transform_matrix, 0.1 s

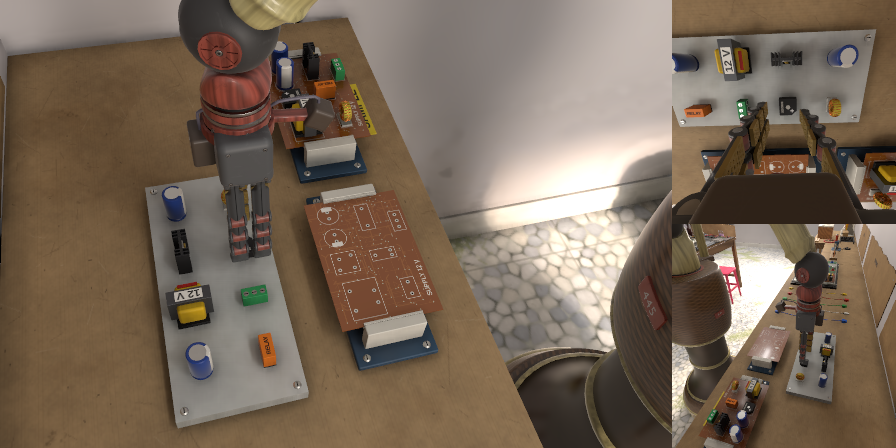R 680 -89 71, 0 1 -100, 22 -98 -1, 44. Camera 638 355 676, -8 -59 -80, -100 5 7
matrix: 0.975 0.221 0.003 0.680 0.221 -0.975 0.014 -0.089 0.006 -0.013 -1.000 0.071; gripper: 0.044

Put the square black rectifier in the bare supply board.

matrix: 0.977 0.213 0.002 0.682 0.213 -0.977 0.005 -0.091 0.003 -0.004 -1.000 0.065
